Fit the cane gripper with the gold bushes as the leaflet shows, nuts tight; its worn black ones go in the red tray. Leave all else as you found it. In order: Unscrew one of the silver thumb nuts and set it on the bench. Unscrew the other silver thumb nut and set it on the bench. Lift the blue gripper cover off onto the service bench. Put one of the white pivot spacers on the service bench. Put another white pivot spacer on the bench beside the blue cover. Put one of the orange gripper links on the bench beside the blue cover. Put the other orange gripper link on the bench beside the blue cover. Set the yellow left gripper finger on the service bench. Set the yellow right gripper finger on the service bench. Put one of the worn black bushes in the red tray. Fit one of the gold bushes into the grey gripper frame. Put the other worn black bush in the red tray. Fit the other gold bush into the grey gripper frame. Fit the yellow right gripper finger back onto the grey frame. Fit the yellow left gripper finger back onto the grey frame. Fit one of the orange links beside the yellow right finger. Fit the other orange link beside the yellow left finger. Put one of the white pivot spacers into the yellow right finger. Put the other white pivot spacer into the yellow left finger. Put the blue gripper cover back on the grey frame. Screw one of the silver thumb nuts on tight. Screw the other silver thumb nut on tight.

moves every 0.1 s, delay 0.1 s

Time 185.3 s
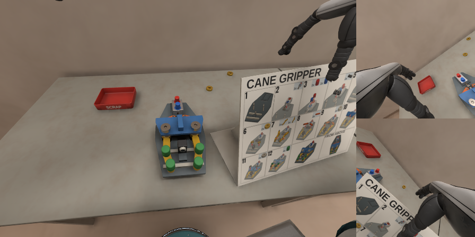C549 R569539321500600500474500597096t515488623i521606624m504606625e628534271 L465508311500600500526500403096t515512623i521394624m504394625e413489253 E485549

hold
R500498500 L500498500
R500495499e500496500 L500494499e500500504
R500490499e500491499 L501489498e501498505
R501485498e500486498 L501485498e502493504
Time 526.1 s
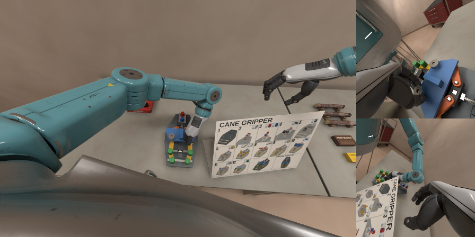C557 R579584319500600500411500545043t515517624i524576625m507576625e627546245 L514644313500600499551501586022t516473624i524436625m506436625e467570315 E516557

hold
hold
L499501500500498500500t501485496i499506498m500507498
L499501500500495500500t500494499i500502499m500503499
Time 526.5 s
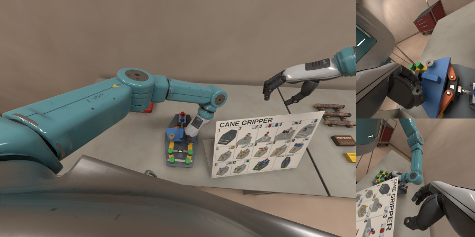C557 R579584319500600500411500545043t515517624i524576625m507576625e627546245 L514644313500600499561501579022t516473624i524436625m506436625e471569314 E516557

L499499500500485500500t500501500i500499500m500499500
L499498500501472500500i500499500m500499500
L499496500501459500500t501501500i500498500m500498500
L500494500500449500500t501502500i500497500m500498500
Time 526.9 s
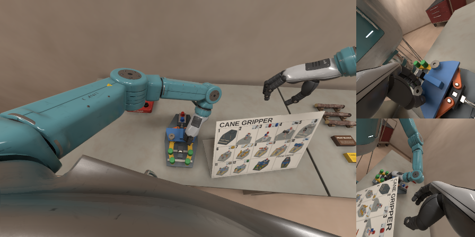C557 R579584319500600500411500545043t515517624i524576625m507576625e627546245 L514643313500600500536500593026t515475624i524435625m506434626e466570315 E516557

L500495500500444500500t501504499i500494500m500495499e448504509
L500497500500443500500t500504500e444502506
L500498500499442499500t500501500i500496500m500497500
L500499500499443499500
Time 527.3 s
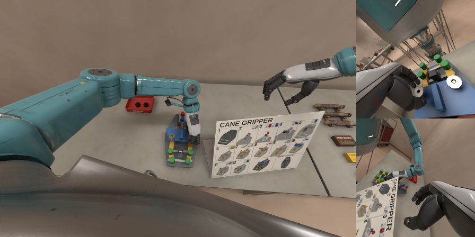C557 R579584318500600500411500545043t515517624i524576625m507576625e627546245 L514642313499600501458499591035t515479624i524429625m506429625e446572319 E516557

L500499500500447499500e455497496
L501500499500451499500
L501499499500454499500e470508489
L501499498500455499500e473529477
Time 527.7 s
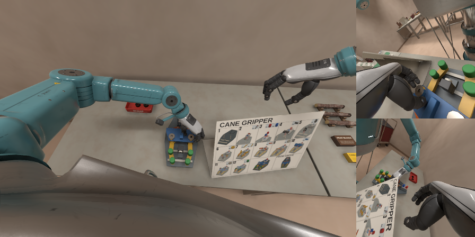C557 R579584319500600500411500545043t515517624i524576625m507576625e627546245 L514642313499600500411499545035t516478624i524428625m506428625e427571318 E516557

L502499498500454499500e479546466
L501500500500449500500e490550461
L500500502501444500500
L501500502502442500500
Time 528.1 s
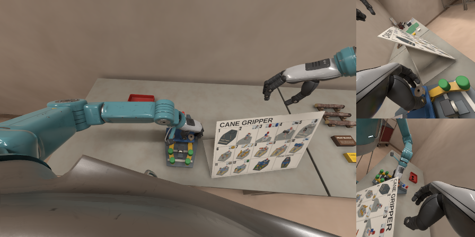C557 R579584319500600500411500545043t515517624i524576625m507576625e627547245 L514642313499600499405498469035t516478624i524428625m506428625e419587305 E516557

L501501501501442500500
L500503501501443500500
L500505501501447501500e542528471
L500505500501456501500e540519478
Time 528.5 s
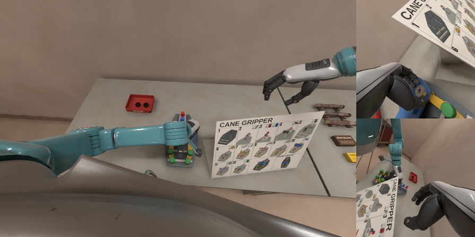C557 R579584319500600500411500545043t515517624i524576625m507576625e627546245 L514642313500600499450499414035t516478624i524428625m506428625e429603291 E516557

L500504499501467501500e532511483
L500502499501481501500
hold
hold
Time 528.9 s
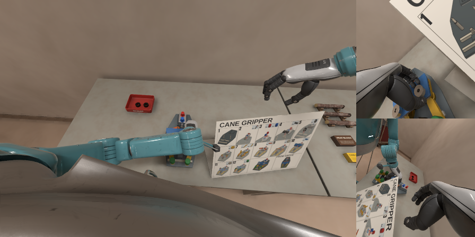C557 R579584319500600500411500545043t515517624i524576625m507576625e627546245 L514644313500600500498500400035t516478624i524428625m506428625e441609284 E516557

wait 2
Lt500495500i500504500m500505500
hold
Li500504500m500505500
Lt499501500i500504500m500505500
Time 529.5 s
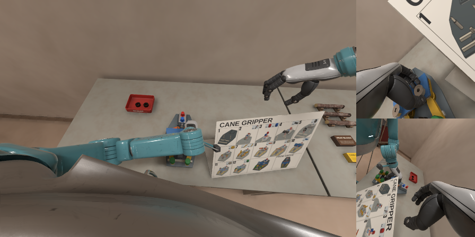C557 R579584319500600500411500545043t515517624i524576625m507576625e627546245 L514644313500600500497500400030t516476624i524430625m506431626e441609283 E516557

Li500504500m500505500
Li500504500m500501500
Lt500495500i499501500m500502499
Lt501487497i499504498m500505497
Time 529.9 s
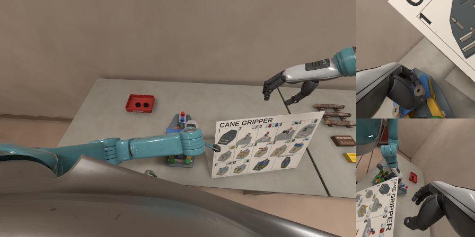C557 R579584319500600500411500545043t515517624i524576625m507576625e627546245 L514644313500600500497500400026t515476624i524435625m506435626e441609283 E516557

Lt501486497i499505498m500507497
hold
L500500500500507500500t501487497i499507499m500508498
L501500500500519500500
L501500500500534500500
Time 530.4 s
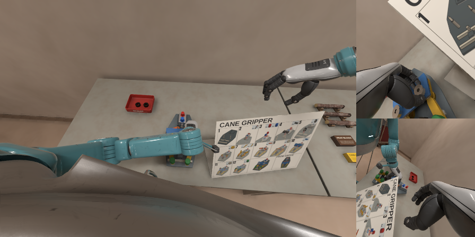C557 R579584319500600500411500545043t515517624i524576625m507576625e627546245 L514644313500600500494500400023t515473624i524434625m506436625e440609284 E516557

L501500500499546500500e460480526
L500501500499554500500
L500501499499557499500
L500501499499556499500t501484496i499507498m499508497
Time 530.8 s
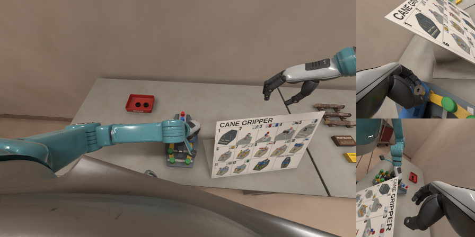C557 R579584318500600500411500545043t515517624i524576625m507576625e627546245 L514644313499600500429499430023t515473624i524435625m506436626e426601293 E516557

L500501498499554500500t501482495i499509497m499509496
L499501498499552500500t502481494m500510495
L499501499499549500500
L499501499499546500500m500510496e518470526
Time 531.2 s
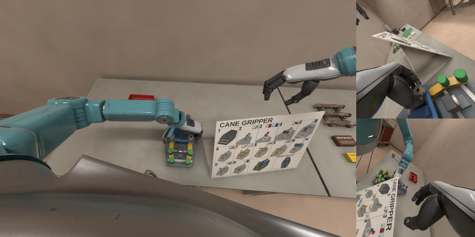C557 R579584318500600500411500545043t515517624i524576625m507576625e627546245 L514644313499600501400499500022t514472624i524435625m506436625e419586306 E516557

L499501499499547500500
L499501499499549501500
L499500499499552501500
L499500499499555500500
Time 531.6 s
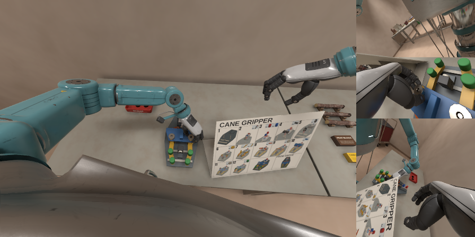C557 R579584319500600500411500545043t515517624i524576625m507576625e627546245 L514644313500600500423499564022t515472624i524435625m506436625e429577315 E516557

L499500499499557500500
L499500499500558500500
L499501499501558500500e556489497
L499500499501556501500
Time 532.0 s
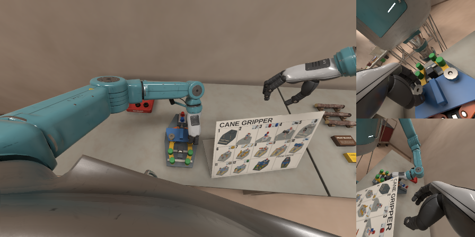C557 R579584319500600500411500545043t515517624i524576625m507576625e627546245 L515644313501600499494501600022t515472624i524435625m506436625e451576316 E516557

L498500500501549501500
L498500500500539501500
L498500500501526500500
L499500500501512500500
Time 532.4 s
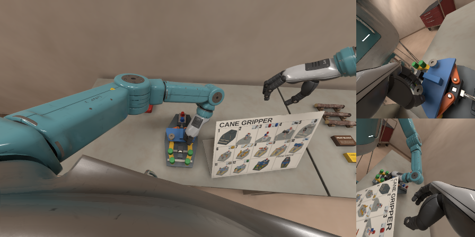C557 R579584319500600500411500545043t515517624i524576625m507576625e627546245 L514644313500600499556501583022t515473624i524436625m506437625e468573313 E516557

hold
hold
hold
L499500501501499500500t501490498i499504499m500505498
L499500501501495500500t499500500i500501500m500501500
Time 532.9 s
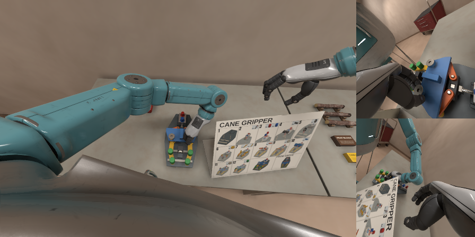C557 R579584319500600500411500545043t515517624i524576625m507576625e627546245 L515644313500600499561501579022t515473624i524436625m506437625e470572313 E516557

L499499501500485500500t500501500i500499500m500499500
L499497501500472500500t501501500i500498500m500499500e481501508
L499495501501459500500t501501500i500497500m500498500
L500494500501449500500t501502500i500497500m500498500
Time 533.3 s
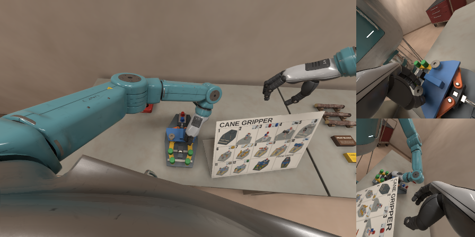C557 R579584319500600500411500545043t515517624i524576625m507576625e627546245 L514643313500600500536500593027t514476624i524434625m506434626e466573314 E516557

L500496500500444500500t500504500i500496500m500494499e447507507
L500498500500442500500t501503500m500494499e444506504
L501499500500442500500t500501500i500497500m500496500
L501499500500442499500
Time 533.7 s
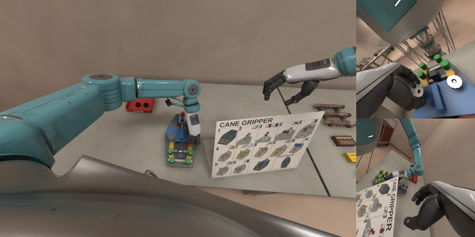C557 R579584319500600500411500545043t515517624i524576625m507576625e627546245 L514642313498600501459499591035t515479624i524430625m506428625e446575317 E516557

L500499500500445499500m501500500
L500499500500448499500
L501499499500450498500e466515483
L501499498500450498500e473532472
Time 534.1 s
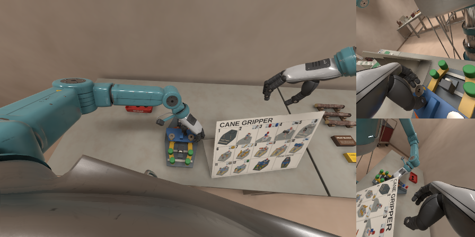C557 R579584319500600500411500545043t515517624i524576625m507576625e627546245 L514642313498600500410498544035t515478624i524428625m507428625e427576315 E516557

L501499499500449499500
L501499500501447499500
L501499501501445499500
L501499501501444499500
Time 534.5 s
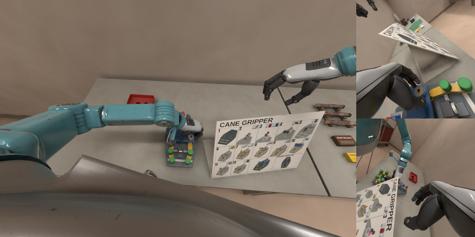C557 R579584318500600500411500545043t515517624i524576625m507576625e627546245 L514642313498600499404498473035t515478624i524428625m507428625e419589304 E516557

L501501501502443500500
L501503501502444500500
L501504500501449500500
L500504500501458501500
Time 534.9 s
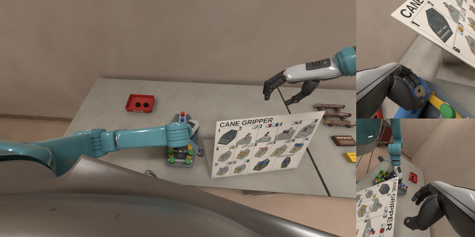C557 R579584318500600500411500545043t515517624i524576625m507576625e627546245 L514643313500600499462499408035t515478624i524428625m507428625e430605290 E516557

L500503500501471501500
L500502499501485501500
hold
hold
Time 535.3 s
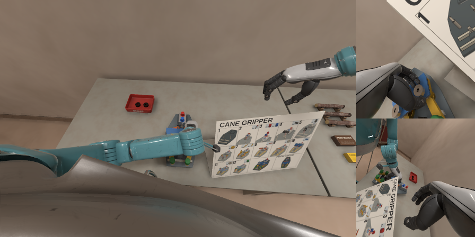C557 R579584318500600500411500545043t515517624i524576625m507576625e627546245 L514644313500600500497500400035t515478624i524428625m507428625e441610282 E516557

hold
Lt500498500i500501500m500501500
Lt500495500i500504500m500505500
hold
Lt500496500i500504500m500505500
Lt500496500i500504500m500505500
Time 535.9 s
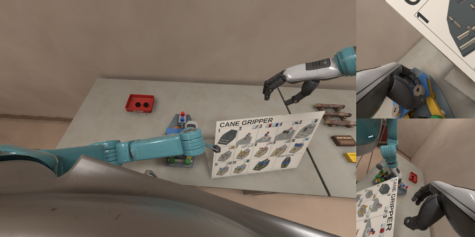C557 R579584318500600500411500545043t515517624i524576625m507576625e627546245 L514644313499600500497500400028t515475624i524431625m507432625e442610282 E516557

Lt500501500i500504500m500505500
Lt500498500i499500500m500501500
Lt501490498i499503499m499503498
Lt502482495i499506498m499506497
Lt502480494i499509498m499509497
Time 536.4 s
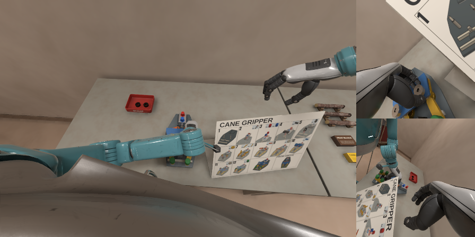C557 R579584318500600500411500545043t515517624i524576625m507576625e627546245 L514644313499600500496500400025t515474625i524433625m507434625e442610282 E516557

L500500501500501500500t502481494i499510497m500510496
L500500501500510499500
L500500501500523499500e476491514
L500500500500538500500
L500500500500549500500
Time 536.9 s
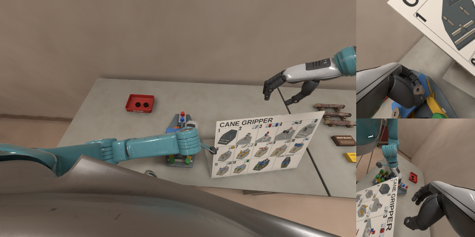C557 R579584319500600500411500545043t515517624i524576625m507576625e627546245 L514644313500600500481500402022t515472624i524435625m507435625e437609284 E516557

L500500500499555500500
L500500500499557500500e467464535
L500500499499557499500
L500500499499555499500
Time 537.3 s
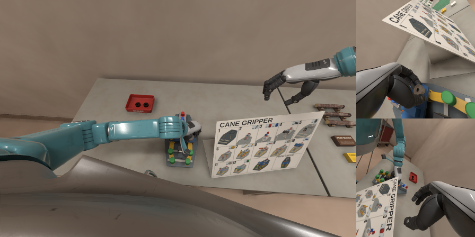C557 R579584319500600500411500545043t515517624i524576625m507576625e627546245 L514644313499600500419499442022t515472624i524434625m507435625e422597296 E516557

L500500499499552500500
L500500499499550500500
L499500499499548500500e521475524
L499500500499548500500
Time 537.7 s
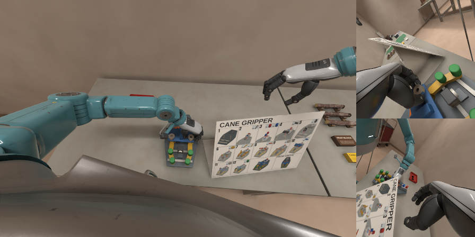C557 R579584318500600500411500545043t515517624i524576625m507576625e627546245 L514644313499600501401499515022t515472624i524434625m507435625e422582310 E516557

L500500499499550500500
L500500499499553500500
L499500499499556500500
L499500499500558500500
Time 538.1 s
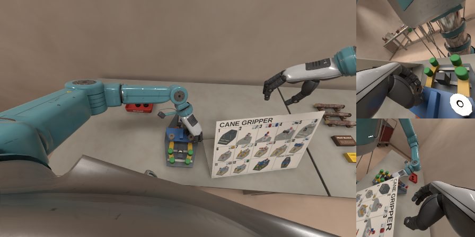C557 R579584318500600500411500545043t515517624i524576625m507576625e627546245 L514644313500600500436500577022t515472624i524434625m507435625e436578315 E516557

L499500499500557500500e556489500
L499500499500556500500
L499500499501553500500e548486494
L499500499501544500500
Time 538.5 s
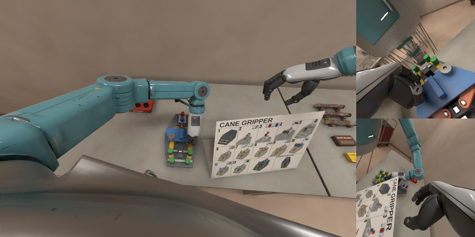C557 R579584318500600500411500545043t515517624i524576625m507576625e627546245 L514644313501600499513501599022t514472624i524435625m507435625e459575315 E516557

L499500500501533501500
L499500500501519501500
hold
hold
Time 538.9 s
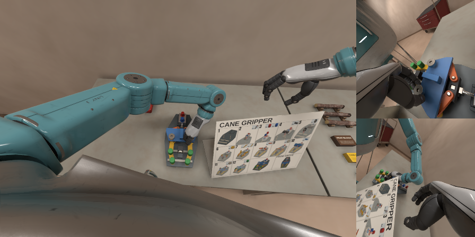C557 R579584319500600500411500545043t515517624i524576625m507576625e627547245 L515644313500600499558501581022t515472624i524435625m507436625e470572313 E516557

L499500500500498500500t501485496i499506499m500506498
L499499500500495500500t500495499i500502500m500502500
L499498500501485500500t500501500i500499500m500499500
L499497500501473500500t501501500
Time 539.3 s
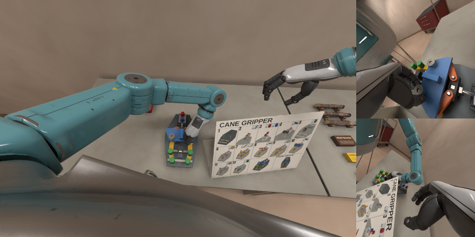C557 R579584319500600500411500545043t515517624i524576625m507576625e627547245 L515644313500600499556501583023t514473624i524435625m507435625e470572313 E516557

L499495500500460500500t501501500i500498500m500498500e466503511
L499495500500450500500t501502500i500497500m500498500e455503512
L500496501500445500500t501503500i500496500m500496500e447505508
L500497500500443500500i500498500e443507503
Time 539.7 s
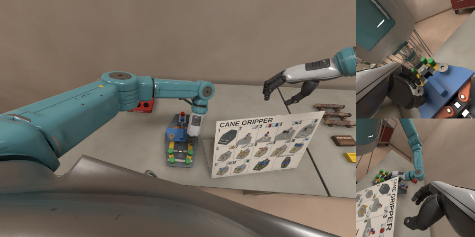C557 R579584318500600500411500545043t515517624i524576625m507576625e627546245 L514642313499600500507500600028t515476624i524433625m507433625e457573317 E516557

L500499500500443499500i500498500m500497500
L500500500500444499500
L500500501500446499500i500498500e453499494
L500500500500448499500m500499500e461499493
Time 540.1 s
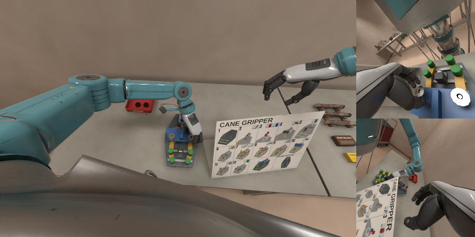C557 R579584318500600500411500545043t515517624i524576625m507576625e627546245 L514642313499600500432499573034t515478624i524430625m507429625e435576317 E516557

L500499498500450499500e467515483
L501499497500451499500e474534472
L501499500501450499500
L500500501501448499500
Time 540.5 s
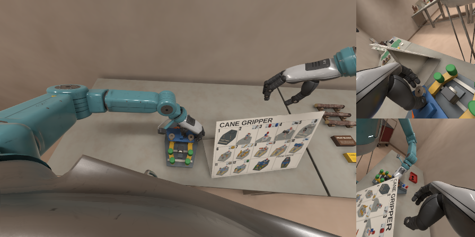C557 R579584319500600500411500545043t515517624i524576625m507576625e627547245 L514642313498600499402499518035t515478624i524428625m507428625e421582310 E516557

L501499501501446499500
L501500501501444500500
L501501501501444500500
L501503500502445500500
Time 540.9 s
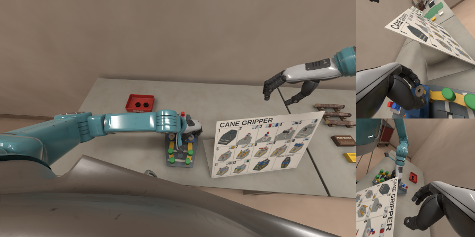C557 R579584319500600500411500545043t515517624i524576625m507576625e627546245 L514642313499600498423499437035t515478624i524428625m507428625e422597297 E516557

L501505500502450500500
L500504499501459501500
L500503499501472501500
L500501500501486501500
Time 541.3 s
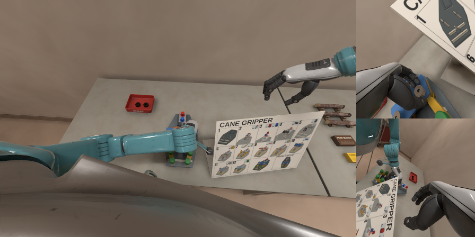C557 R579584319500600500411500545043t515517624i524576625m507576625e627546245 L514644313501600499483499402035t515478624i524428625m507428625e437608285 E516557

hold
hold
Lt500498500i499501500m500502500
L501500500500500500500t500494500i499504500m500505500
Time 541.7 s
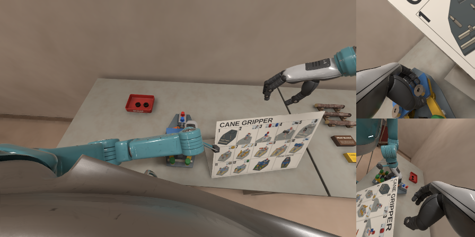C557 R579584319500600500411500545043t515517624i524576625m507576625e627546245 L514644313500600500495500400035t515478624i524428625m507428625e441609283 E516557

Li500504500
Lt500495500i500504500m500505500
Lt500501500i500504500m500505500
Li500504500m500505500
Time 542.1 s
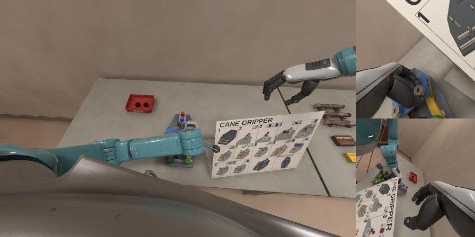C557 R579584319500600500411500545043t515517624i524576625m507576625e627546245 L514644313500600500495500400026t515474625i524433625m507434625e441609283 E516557

Lt500497499i500499500m500501499
Lt501488497i500502499m499503498
Lt502481495i499505498m499506497
Lt502479494i499509498m499509497
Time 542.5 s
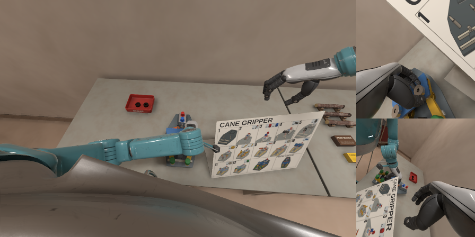C557 R579584319500600500411500545043t515517624i524576625m507576625e627546245 L514644313500600500495500400024t515473624i524434625m506435625e441609283 E516557

L500500500500501500500
L500500500500510500500e490495508
L500500501500523500500
L500500501500538500500
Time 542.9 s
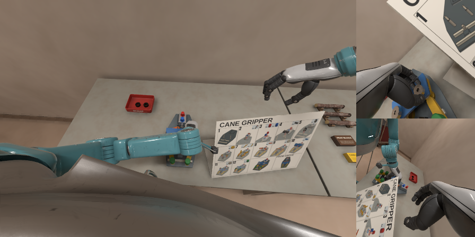C557 R579584319500600500411500545043t515517624i524576625m507576625e627547245 L514644313500600500485500401022t515472624i524434625m506435625e439609284 E516557

L500500501500548500500
L500500500499554500500e460469532
L500500500499557500500
L500501499499557499500
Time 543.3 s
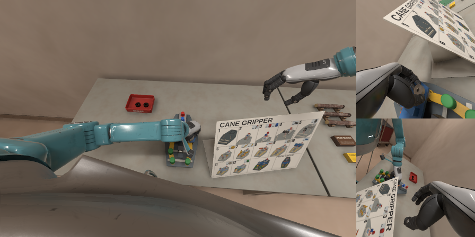C557 R579584319500600500411500545043t515517624i524576625m507576625e627546245 L514644313499600500425499434022t516472624i524434625m505435625e425600294 E516557

L500501499499555499500
L500501499499552500500
L500500499499549500500
L500500500499548500500e522475523
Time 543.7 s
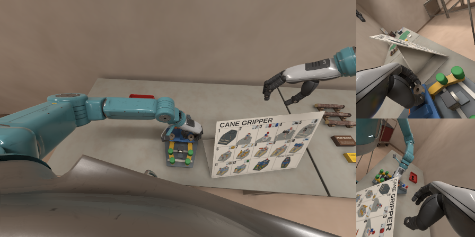C557 R579584319500600500411500545043t515517624i524576625m507576625e627546245 L514644313499600501400499507022t515471624i524434625m505435625e420584308 E516557

L500501500499548500500
L500500499499550500500t501482494i498509497
L500500499499553500500
L500500499500556500500
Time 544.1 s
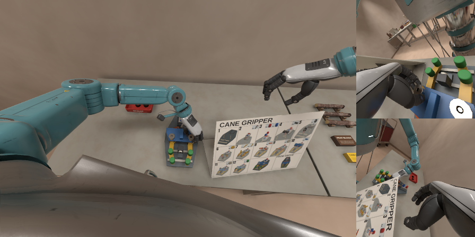C557 R579584319500600500411500545043t515517624i524576625m507576625e627546245 L514644313500600500429499570022t515471624i524434625m505435625e431577315 E516557

L500500499500557500500
L500500499500557500500e556490499
L499500499500555500500
L499500499501553500500
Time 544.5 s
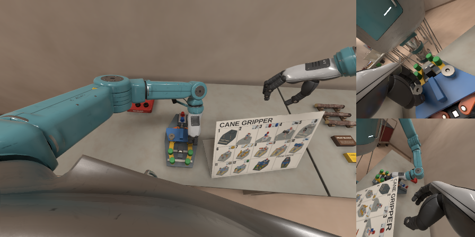C557 R579584319500600500411500545043t515517624i524576625m507576625e627546245 L515644313500600500503500600022t515472624i523434625m505435625e453575316 E516557

L499500499501544501500
L499500499501533501500
L499500500501518500500
hold
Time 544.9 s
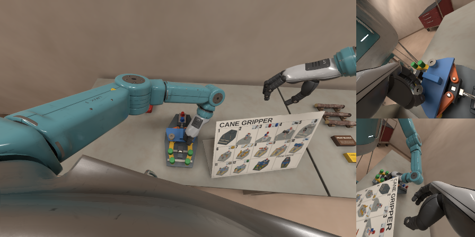C557 R579584319500600500411500545043t515517624i524576625m507576625e627546245 L514644313500600500554500584022t515472624i523435625m505436625e469573313 E516557

L499500500500501500500
hold
hold
L499500500501498500500t500490498i499504499m501504498
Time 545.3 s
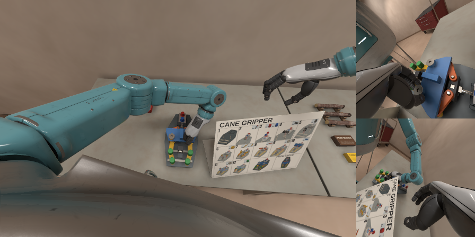C557 R579584319500600500411500545043t515517624i524576625m507576625e627546245 L515644313500600499558501581022t515472624i523435625m505436625e470573313 E516557

L499500500501495500500t500501500i500501500m500501500
L499499500501485500500i500499500m500499500e490498505
L499497500500474500500t500501500i500498500m499498500
L500495500500461500500t501501500i500497500m500498500
